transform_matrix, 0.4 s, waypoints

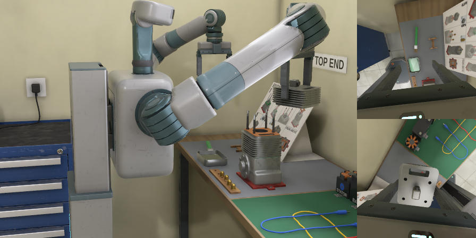R 576 24 1179, 1 0 -100, -89 -45 -1, 108. L 421 434 1165, 0 0 -100, 100 -2 0, 108. Base. Camera -190 -1444 1428, 23 95 -21, 97 -24 0
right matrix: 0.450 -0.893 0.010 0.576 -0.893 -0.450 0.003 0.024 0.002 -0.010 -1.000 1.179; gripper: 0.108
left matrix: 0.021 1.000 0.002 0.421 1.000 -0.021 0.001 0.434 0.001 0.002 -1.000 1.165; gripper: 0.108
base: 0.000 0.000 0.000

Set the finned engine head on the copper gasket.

right matrix: -0.007 -1.000 0.001 0.482 -1.000 0.007 0.005 -0.029 -0.005 -0.001 -1.000 1.173; gripper: 0.098
left matrix: 0.013 1.000 0.001 0.421 1.000 -0.013 0.002 0.434 0.002 0.001 -1.000 1.165
